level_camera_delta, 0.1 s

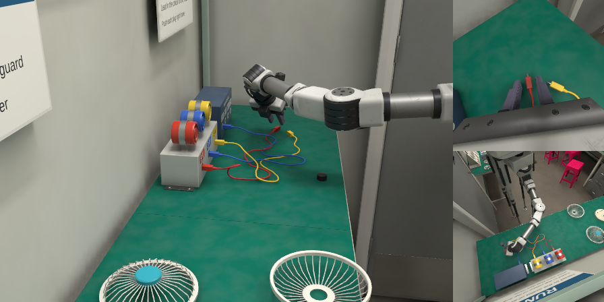R 165 524 1512, 35 77 54, 85 -1 -53, 30. Base. Camera 1365, 0 39 92, 100 0 0

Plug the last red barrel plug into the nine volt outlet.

R501521505500503500500 B500500500
